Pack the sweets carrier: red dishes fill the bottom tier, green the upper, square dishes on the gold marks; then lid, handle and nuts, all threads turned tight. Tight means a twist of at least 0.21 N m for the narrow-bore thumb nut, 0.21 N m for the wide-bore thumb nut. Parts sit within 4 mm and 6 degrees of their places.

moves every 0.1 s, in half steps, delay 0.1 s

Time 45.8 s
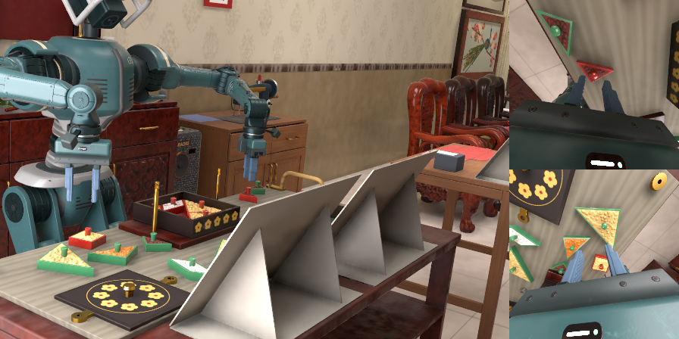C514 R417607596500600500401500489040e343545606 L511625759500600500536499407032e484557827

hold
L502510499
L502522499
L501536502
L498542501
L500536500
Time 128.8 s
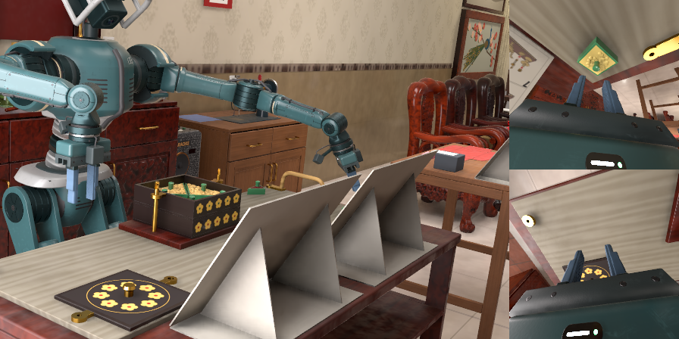C514 R417607596500600500558500581040e344541606 L593624745543590503494500600032e503562778

L501536502
L500540500
L500536500
L500528503
L500514500
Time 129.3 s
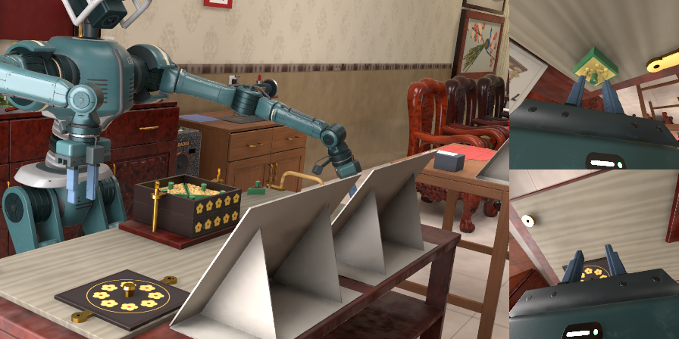C514 R417607596500600500558500581040e344541606 L593632746543590503493500600032e503566775

hold
hold
L500500500500498500468
hold
hold
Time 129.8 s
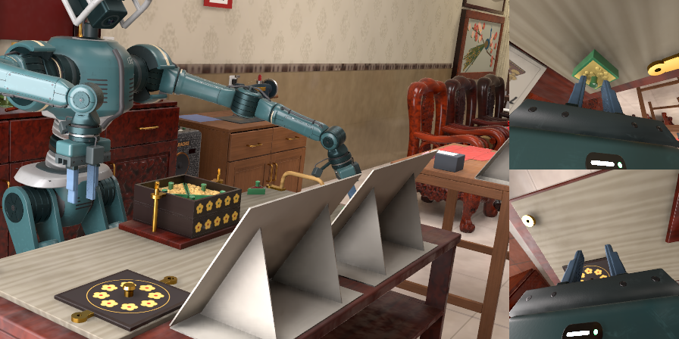C514 R417607596500600500558500581040e344541606 L593633746543590504492500600024e502567775

hold
hold
hold
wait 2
L501482502
L500458500
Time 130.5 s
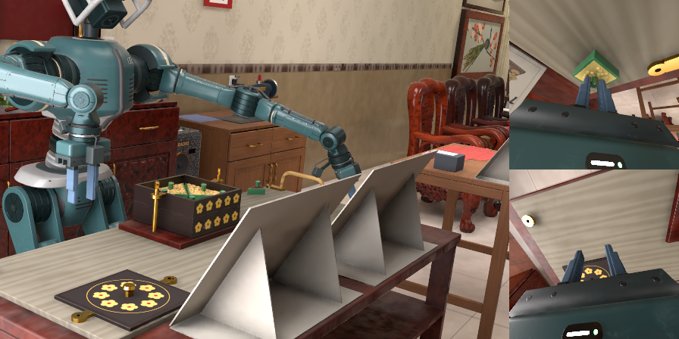C514 R417607596500600500558500581040e344541606 L593632746543590504492500600014e502567775

L496420498e508456529
L491394494e507442534
R500500500 L474384484500496500500
L449392469500492500500
L423420449500488500500
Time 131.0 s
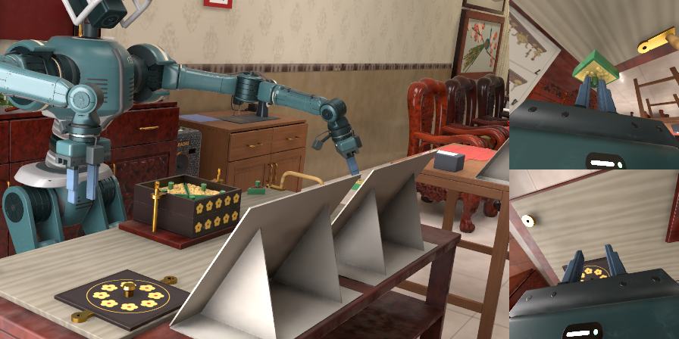C514 R417607596500600500558500581040e344541606 L587607742544590505489500599014e503554785

L405454437501486502500
L395478429501484502500
L391494427501482502500e501490487
L388500427500482500500e503490476
L388500427500482500500e503494466
